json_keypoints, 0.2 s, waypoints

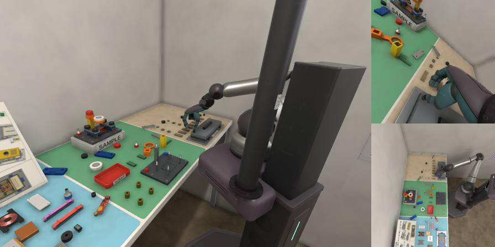R 448 -6 66, 0 0 -100, 86 50 -1, 25, tips 15 27 124, 24 66 125, 6 67 125, -10 40 63, -22 40 56. Base. Camera -301 518 487, 77 -50 -41, -52 -85 6
{"arm": {"points": [448.2, -6.2, 185.5, 428.3, -17.7, 65.6, 466.9, 4.8, 65.4], "thumb": [15.2, 26.7, 124.1], "index": [23.9, 66.3, 125.1], "middle": [6.4, 66.6, 125.3], "ring": [-10.2, 40.3, 63.1], "little": [-22.0, 39.7, 55.6]}, "base": [0.0, 0.0, 0.000]}

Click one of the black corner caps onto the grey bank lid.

{"arm": {"points": [448.4, -5.5, 176.8, 428.7, -16.9, 56.9, 467.3, 5.5, 56.7], "index": [23.9, 66.2, 125.1], "middle": [6.3, 67.4, 125.3], "ring": [-10.2, 40.4, 65.0], "little": [-21.9, 39.9, 57.0]}, "base": [0.0, -0.1, 0.000]}
